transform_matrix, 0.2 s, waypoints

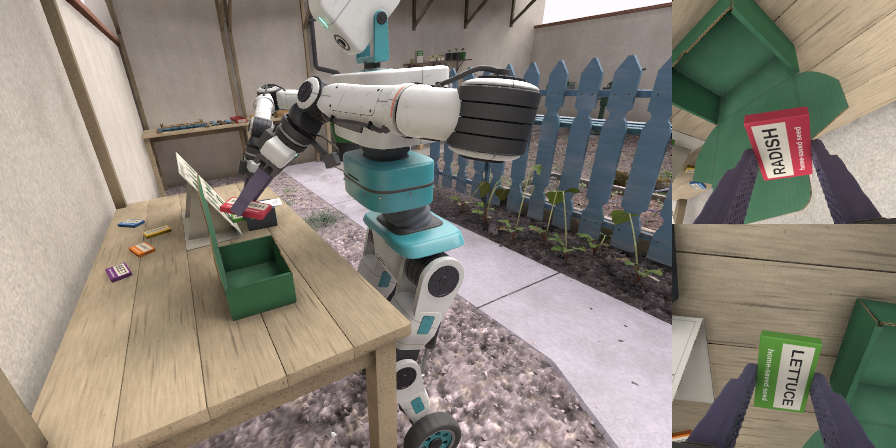R 435 -175 141, 34 1 -94, -6 100 -1, 55. L 438 166 284, 59 -35 -73, 49 87 -2, 55. Base. Camera 452 855 510, -26 -88 -40, -95 32 -8
right matrix: -0.937 -0.058 0.343 0.435 -0.058 0.998 0.012 -0.175 -0.343 -0.009 -0.939 0.141; gripper: 0.055
left matrix: -0.640 0.490 0.591 0.438 0.345 0.871 -0.349 0.166 -0.686 -0.019 -0.727 0.284; gripper: 0.055
base: 0.000 0.000 0.000

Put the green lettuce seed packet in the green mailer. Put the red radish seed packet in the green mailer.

right matrix: -0.938 -0.057 0.341 0.436 -0.055 0.998 0.018 -0.173 -0.341 -0.002 -0.940 0.141; gripper: 0.052
left matrix: -0.749 0.323 0.579 0.428 0.265 0.946 -0.186 0.136 -0.608 0.014 -0.794 0.251; gripper: 0.051
